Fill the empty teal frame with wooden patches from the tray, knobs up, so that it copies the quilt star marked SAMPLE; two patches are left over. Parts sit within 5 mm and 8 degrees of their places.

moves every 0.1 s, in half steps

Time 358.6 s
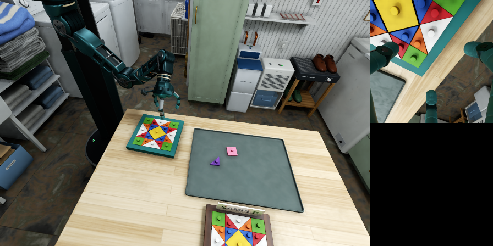C547 R482656422504600495517504599099t500442653i550529652m450529652e430637458

R497498499 B502502520
B500502511
hold
hold
hold
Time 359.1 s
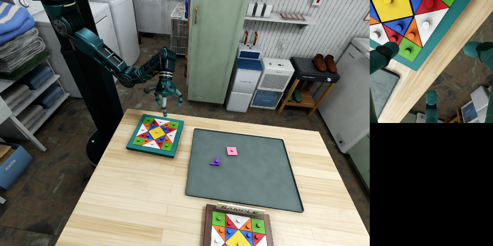C547 R483656425504600495514504599099t500442653i550529652m450529652e431637460

hold
hold
hold
R498506501494502502500 B500500500
R494514502487506505500
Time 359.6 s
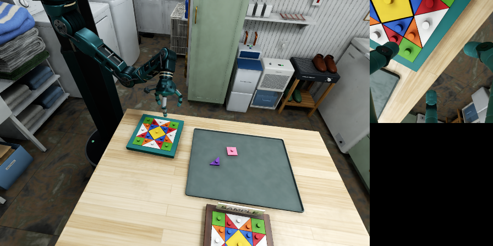C547 R483656425503600493515507599099t500442653i550529652m450529652e431637461

R491522505478508508500
R489524506470510511500
R489524506468508512500
R489518504467506510500
R489512506465504509500
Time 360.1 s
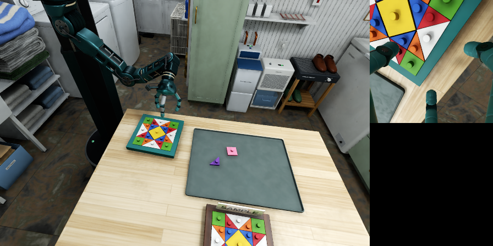C547 R480661426493594467520533592100t500442653i550529652m450529652e429641468

R489508506465502509500
R490504508467500508500
R493502509471498507500
R497500508476498505500
R498498505484500502500
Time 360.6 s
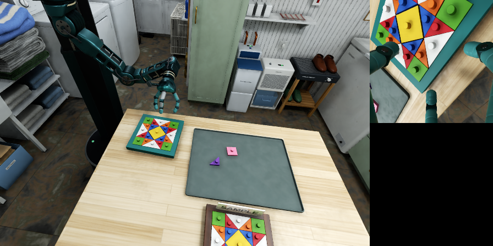C547 R478662427488582444517557580100t500442653i550529652m450529652e426645475

R499498503492500501500
R500500500
hold
hold
R500514500
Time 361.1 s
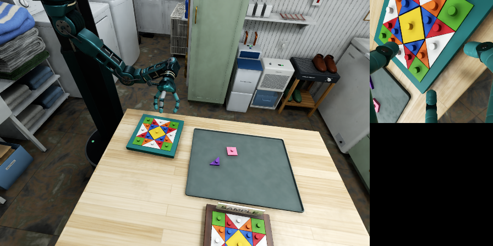C547 R478662427488581442517559579100t500442653i550529652m450529652e425645476

R500530500
R497546499
R499550496
R494546479
R489534459
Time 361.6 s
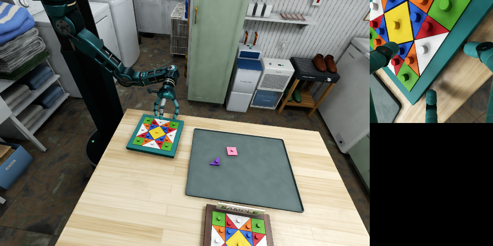C547 R478673424488581442517559579100t500442653i550529652m450529652e423647475

R484518442
R482506430
R479502422
R477500421i496498501m503498501
R477500421i495497501m504497501
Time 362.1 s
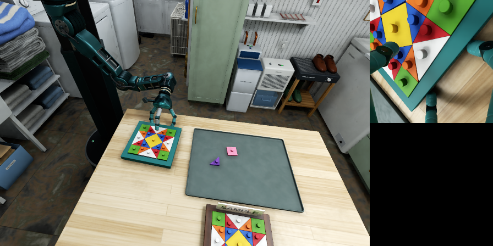C547 R473675408488582443517558580105t500442653i554531652m446531652e420649469

R477498421i494497501m505497501
R477498423i494496500m506497500
R477498423i494496500m506496500
R480498424
R480498424i495497500m506496500
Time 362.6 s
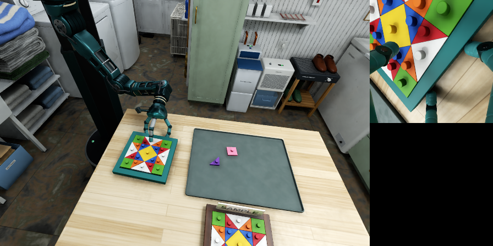C547 R469675391488582443517558580101t500442653i551529652m448530652e417649461

R480498424498498501500
R477498423
R477498423
R477498423i496498501
R477498421
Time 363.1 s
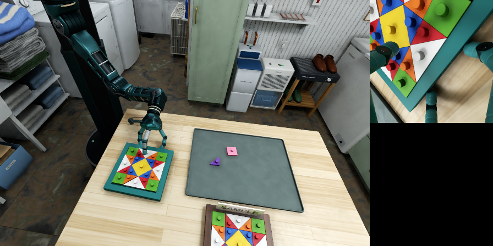C547 R464675374488582443516558580099t500442653i550529652m450529652e416647453

R477498423m504498501
R477498423
R478498425
R481496432
R484498446i498499500
